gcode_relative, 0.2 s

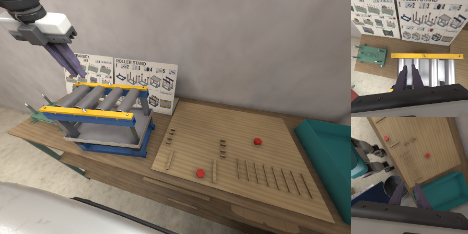R 380 -341 344, 0 1 -100, 81 -59 0, 35. L 446 463 345, 25 15 -96, 31 -95 -7, 16. Base. Head 15 45. Camera 148 21 530, 68 19 -71, 27 -96 0

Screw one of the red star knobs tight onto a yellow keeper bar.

T1 G91 G1 X0.5 Y0.0 Z0.0
T2 G91 G1 X-0.3 Y0.6 Z0.1
M100 (base) 0.0 0.0 -1.1
